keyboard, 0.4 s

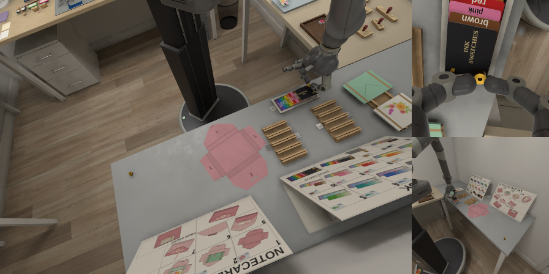R 334 675 522, 0 100 1, -48 0 88, 8, tips 0 -17 158, 30 120 161, 0 14 160, -30 121 161. Base. Camera 1516, -14 90 41, 99 16 0

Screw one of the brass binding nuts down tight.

> d1 w1 e48 x8 index 0 -9 6 ring 0 -6 4
